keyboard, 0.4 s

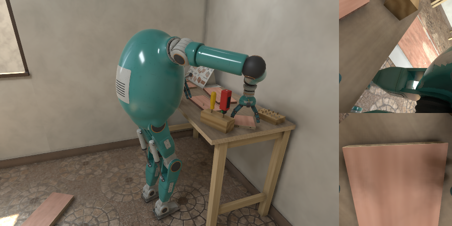R 442 528 1097, 0 100 -1, -98 0 22, 126, tips 0 -76 145, 12 74 146, -12 74 146. L 107 448 1358, 17 57 -80, -46 -67 -58, 126, tips 0 75 145, 12 -74 147, -12 -73 147. Base. Camera 1325, 0 41 91, 100 -1 0

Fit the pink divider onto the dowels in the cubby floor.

R> f10
